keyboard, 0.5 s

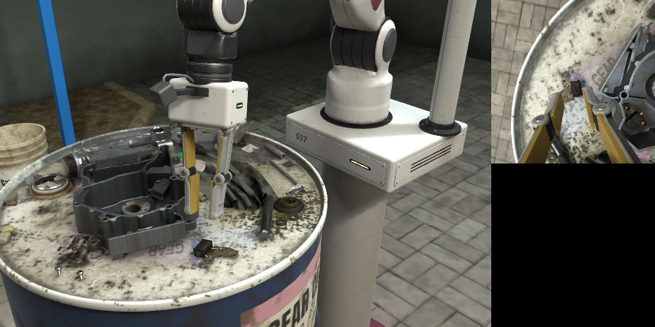R -64 410 655, -6 97 -24, -90 5 44, 28. Camera 494, 0 47 88, 100 1 0

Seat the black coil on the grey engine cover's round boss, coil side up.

> a2 f29 s3
